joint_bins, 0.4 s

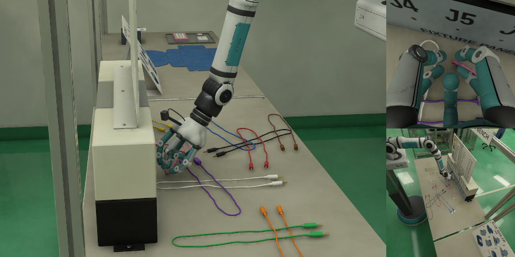R joints 12 79 86 140 23 -20, 686 -67 39, 56 14 -82, -50 -73 -46, 27, tips 0 -24 146, 24 -8 147, 11 16 147, 13 -17 93, -19 -6 146. Torso joints 970. Base. Camera 814 1445 716, -12 -93 -35, -99 13 0

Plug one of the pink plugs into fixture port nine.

158 114 156 129 155 108 44 128 128 128 128 128 128 129 129 128 128 128 128 127 128 129 128 128 128 128
